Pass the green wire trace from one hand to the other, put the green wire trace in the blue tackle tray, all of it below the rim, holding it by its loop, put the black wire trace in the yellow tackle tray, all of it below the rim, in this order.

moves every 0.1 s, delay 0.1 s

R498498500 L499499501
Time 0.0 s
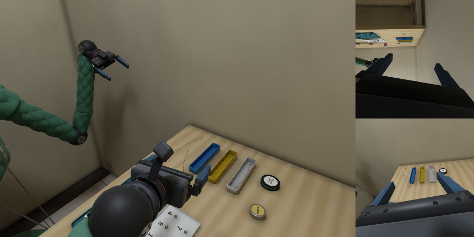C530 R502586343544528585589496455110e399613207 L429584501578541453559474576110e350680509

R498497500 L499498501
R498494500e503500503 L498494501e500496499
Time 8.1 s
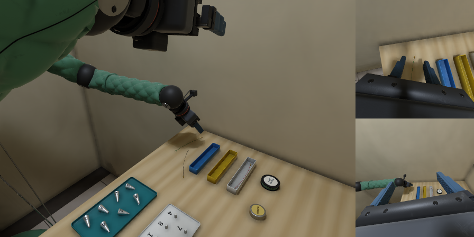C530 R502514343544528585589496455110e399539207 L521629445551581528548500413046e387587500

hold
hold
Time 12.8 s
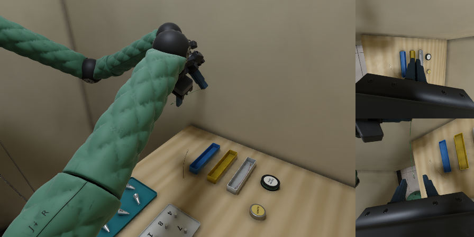C530 R495575404500583556575537445042e443570266 L524577434559580490552453428002e392581501

hold
hold
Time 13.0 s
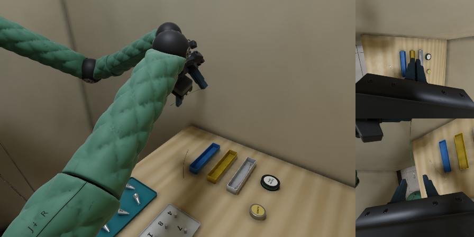C530 R494575404500583556575536445042e443570266 L524577434559580490552453428002e392581501

R498497501
hold
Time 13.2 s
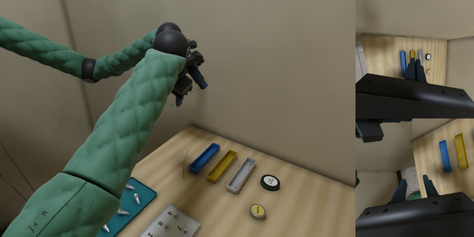C530 R494575404500583556575536445042e443570266 L524577434559580490552453428002e392581501

R498497501
hold
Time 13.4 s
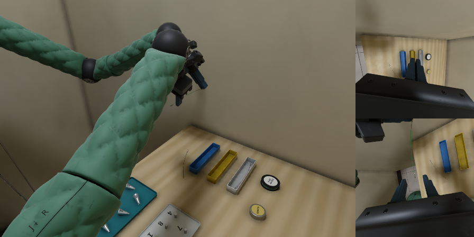C530 R494575405500583556575536445042e443570266 L524577434559580490552453428002e392581501

R498498501
hold
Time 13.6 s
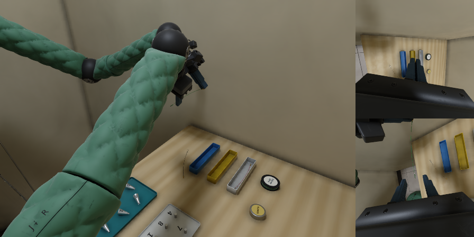C530 R494574405500583556575536445042e443570266 L524577434559580490552453428002e392581501

R498500502500500500495
R498504504
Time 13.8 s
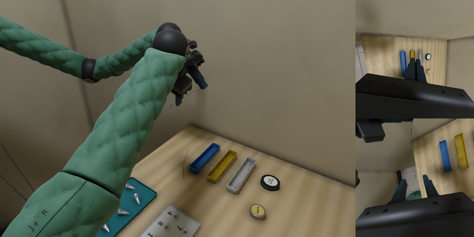C530 R494574405500583556575536445042e443570266 L524577434559580490552453428002e392581501

R497508507500500500488
R497512509
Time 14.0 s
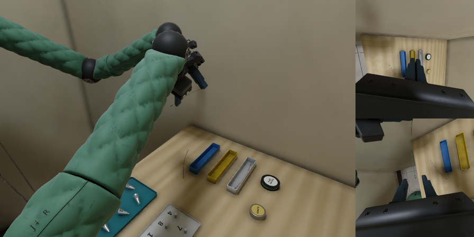C530 R494576405500583556575537445030e443571267 L524577434559580490552453428002e392581501

R497514510
R498513509
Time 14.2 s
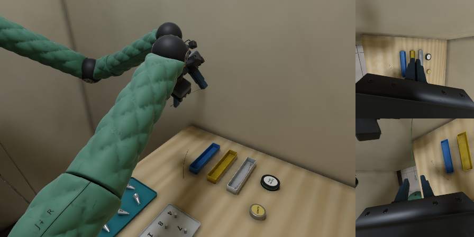C530 R494579407500583556575537445030e443572268 L524577434559580490552453428002e392581501

R498510508500500500492
R499507506
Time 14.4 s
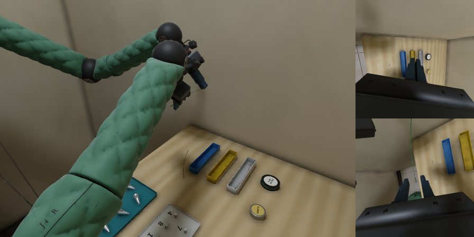C530 R493581409500583556575537445030e442573269 L524577434559580490552453428002e392581501

R499504504
R498501502
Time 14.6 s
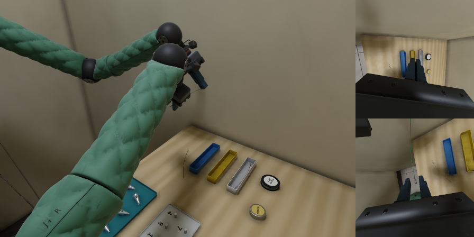C530 R494583410500583556575537445022e442574270 L524577434559580490552453428002e392581501

hold
hold
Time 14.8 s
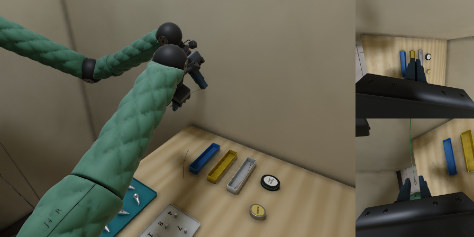C530 R493584410500583556575537445022e442575270 L524577434559580490552453428002e392581501

R499499501500500499478
hold
hold
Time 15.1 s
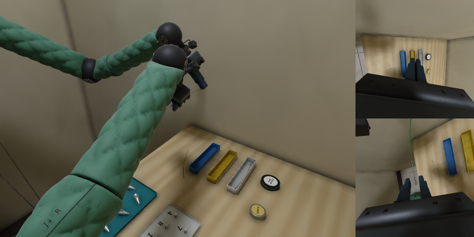C530 R493584410501583556575536445022e442575270 L524577434559580490552453428002e392581501

hold
hold
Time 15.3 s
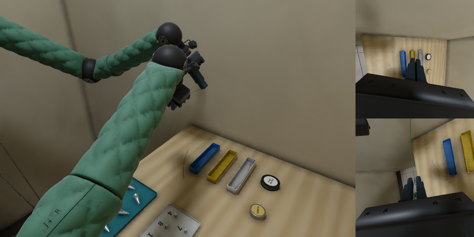C530 R493584411501583556575536445001e442575270 L524577434559580490552453428002e392581501

hold
L499498501500500500523
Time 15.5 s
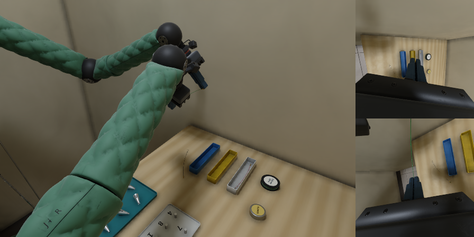C530 R493584411501583556575536445001e442575270 L524577434559580490552453428002e392581501

hold
hold
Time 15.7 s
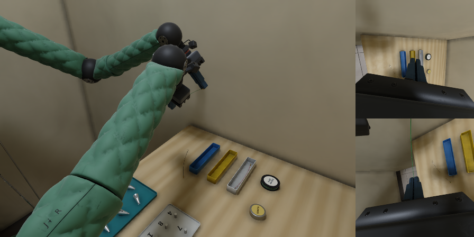C530 R493584411501583556575536445001e442575270 L524577434559580490552453428003e392581501

hold
L496496501500500500507
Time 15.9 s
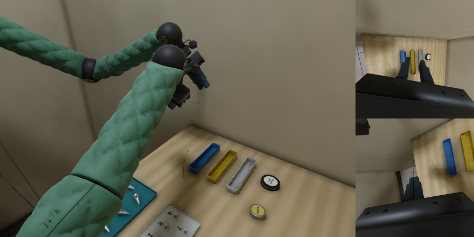C530 R493584410501583556575536445001e442575270 L524577434559580490552454428025e392581501

L492490502
R500499500499500500500 L485483506500500500517
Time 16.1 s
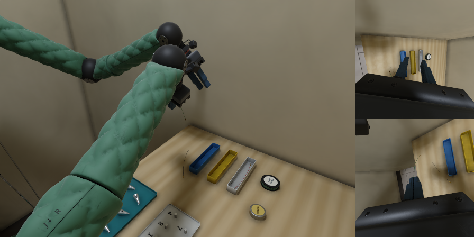C530 R494584410501583556575536445001e442575270 L523576434559580490552454428032e392581501

R504503498497500499500 L477478512
R511509496495500497500 L471478520500500500511
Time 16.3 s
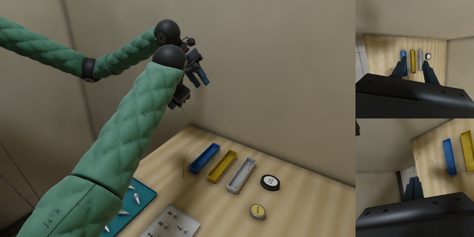C530 R494584410501583556575536445001e442575270 L521573435559580490552454428049e391580503

R519516493492500495500 L468484528
R526521490489501493500 L469489531e479500525
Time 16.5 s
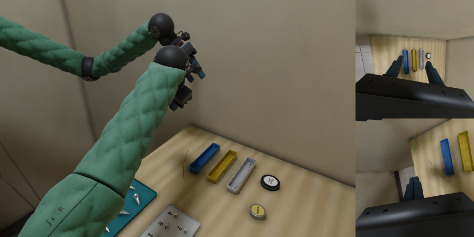C530 R496586410502585553576533444001e443574271 L515569439559580491552454428060e388580507

R530524488488500492500 L475495527e481500522
R531525487488500491500 L483497518
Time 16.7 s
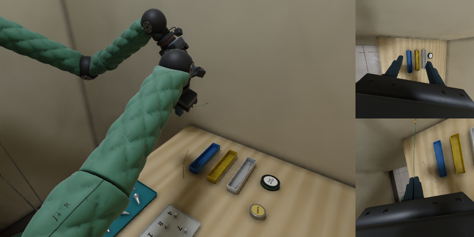C530 R501591407506588546577525442001e444573272 L509567445559580491552454428060e383580513

R531526486488500492500 L491498508
R528522487488500492500
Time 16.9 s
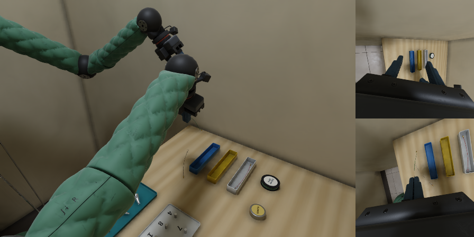C530 R508596405511591539579516440001e446571273 L505567449559580490552454428060e380580516

R522516491491500494500
R514511495494500495500
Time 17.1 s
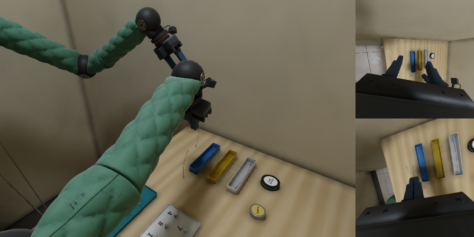C530 R514601402516594531579507439001e447570274 L505566450559580490552454428060e379580517

R506504498 L498498501
hold
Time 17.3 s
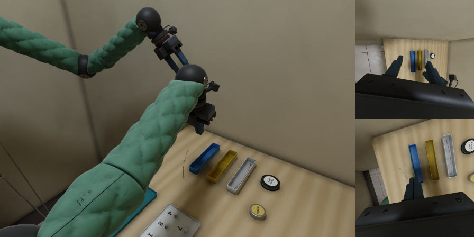C530 R518604401519594527579501439001e448569275 L505566449559581491552454428060e379580517

hold
R499498500499500500500
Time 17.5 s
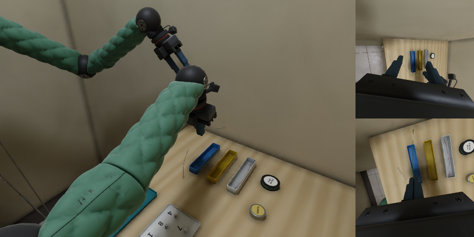C530 R518605400520594526579500439001e448569275 L505566450559581490552454428060e379580517

R499499500
hold
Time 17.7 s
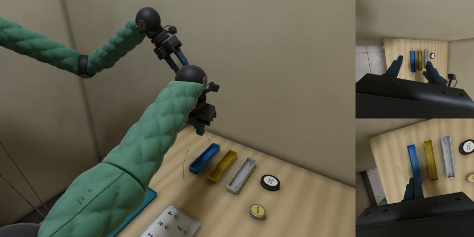C530 R518605400520595526579500439001e448569275 L505566450559580490552454428060e379580517

hold
hold
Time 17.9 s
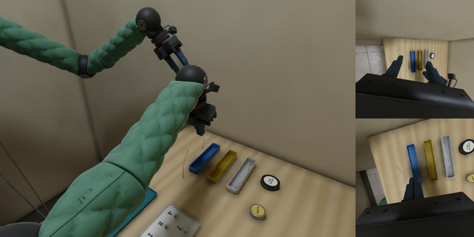C530 R518605400520595525579500439001e448569276 L505566450559581490552454428060e379580517

hold
hold
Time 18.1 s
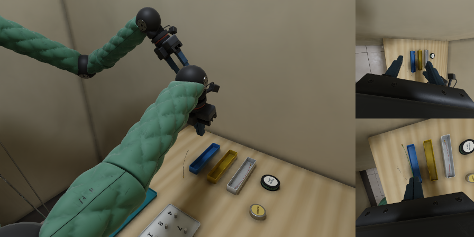C530 R518605400520595525579500439001e448569276 L505566450559581490552454428060e379580517

hold
hold
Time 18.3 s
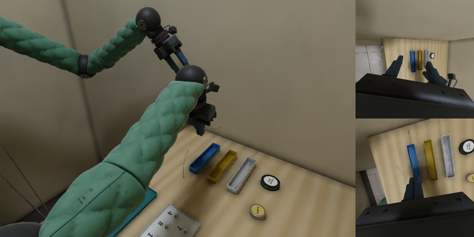C530 R518605400520595525579500439001e448569276 L505566450559580490552454428060e379580517

hold
hold
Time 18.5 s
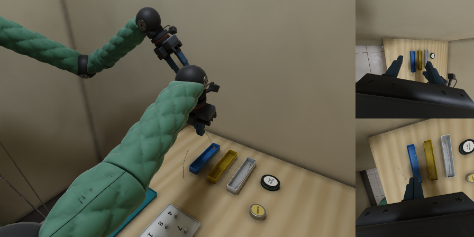C530 R518605400520595525579500439001e448569276 L505566450559581490552454428060e379580517

hold
hold
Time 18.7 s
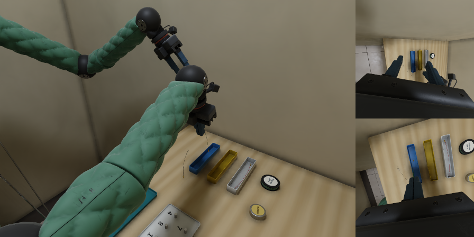C530 R518605400520595525579500439001e448569276 L505566450559581490552454428060e379580517

hold
hold
